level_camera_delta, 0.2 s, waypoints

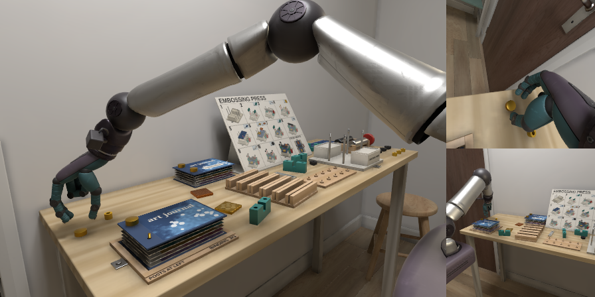R -305 248 550, 0 100 0, -100 0 -4, 36, tips 15 22 124, 24 72 125, 6 72 126, -10 40 66, -22 39 60. Base. Camera 298, -1 21 98, 100 3 0

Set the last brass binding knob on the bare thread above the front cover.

R498504501500500501501t500500500i500500500m500500500r500500500l500500500 B500500500
